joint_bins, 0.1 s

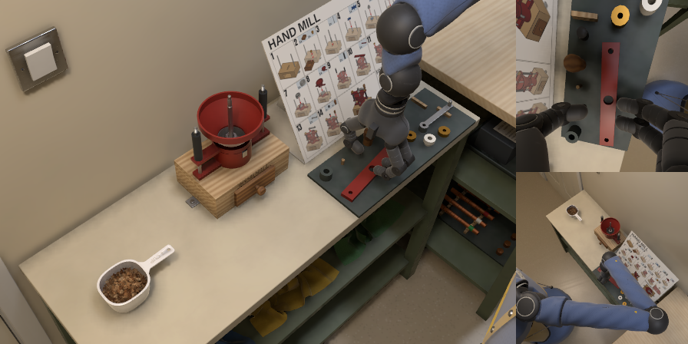R joints 99 64 -124 133 -67 -19 -16, 518 -364 46, 9 -2 -100, -98 15 -9, 42, tips 0 -33 159, 15 32 160, -15 32 160. Torso joints 699. Base. Camera 243 515 1095, 34 -53 -78, -84 -55 0

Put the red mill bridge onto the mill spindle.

128 129 129 129 127 129 129 70 128 128 128 128 128 128 128 128 128 126 128 128 128
